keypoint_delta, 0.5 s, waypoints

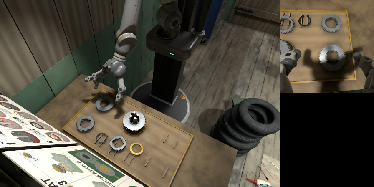R -156 726 602, -36 80 -48, -80 -1 60, 123, tips 0 -74 176, 30 122 160, 0 72 179, -30 119 162. Camera 861, 1 77 63, 100 -2 0

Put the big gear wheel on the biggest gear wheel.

R484549511483502497495501525t500499500i500503497m500500500r500506495
